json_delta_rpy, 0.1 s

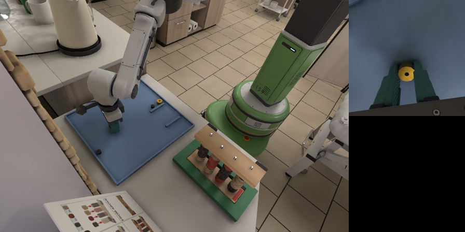R 943 29 741, 0 0 -100, 10 -100 0, 25. Base. Camera 1004 497 1366, -38 -52 -77, -88 47 11

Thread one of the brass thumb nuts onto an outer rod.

{"arm": {"position": {"x": 0.3, "y": 0.1, "z": 5.9}, "grip": 0.13}}
